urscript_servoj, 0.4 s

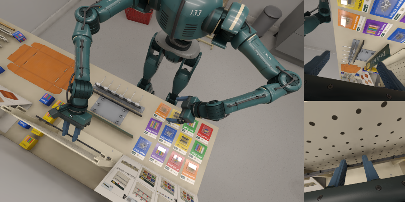R joints 90 19 -98 54 62 -49 -131, 754 -157 228, 71 0 -70, 0 -100 0, 36. L joints 83 63 -92 109 116 -56 -56, 428 166 189, 1 -63 -77, 100 1 0, 110. Torso joints 436. Base. Camera 739 137 878, -39 -11 -91, -46 88 9
servoj([1.5654, 0.3295, -1.7054, 0.9380, 1.0831, -0.8473, -2.2946]) # right
rq_move(171) # right
servoj([1.4406, 1.1071, -1.6110, 1.8972, 2.0188, -0.9817, -0.9728]) # left
rq_move(0) # left
set_torso([0.436])
set_base([0.000, 0.000, 0.0000])

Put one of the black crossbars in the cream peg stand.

servoj([1.5325, 0.3151, -1.7099, 0.9079, 1.0610, -0.8117, -2.2889]) # right
rq_move(199) # right
servoj([1.4399, 1.1076, -1.6110, 1.8973, 2.0193, -0.9811, -0.9739]) # left
